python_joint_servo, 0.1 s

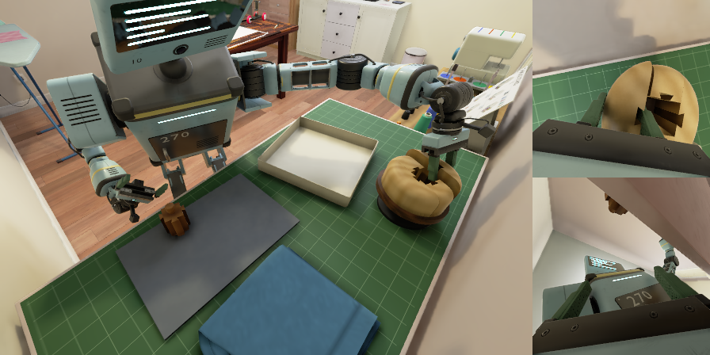R joints -23 22 -5 122 -16 76 -32, 187 -183 834, 44 57 69, 4 75 -66, 110. L joints 138 66 -100 61 -83 73 -9, 621 599 929, 40 -2 -92, -5 -100 0, 51. Torso joints 316. Base. Camera 856 -59 1416, -64 30 -71, 43 90 -1
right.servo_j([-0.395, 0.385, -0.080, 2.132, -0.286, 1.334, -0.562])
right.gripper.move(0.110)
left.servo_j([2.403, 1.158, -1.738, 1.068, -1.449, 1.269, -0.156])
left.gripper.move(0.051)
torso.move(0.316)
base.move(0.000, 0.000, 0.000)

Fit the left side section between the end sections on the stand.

right.servo_j([-0.395, 0.385, -0.081, 2.132, -0.286, 1.335, -0.562])
left.servo_j([2.404, 1.161, -1.738, 1.076, -1.451, 1.270, -0.150])
left.gripper.move(0.041)
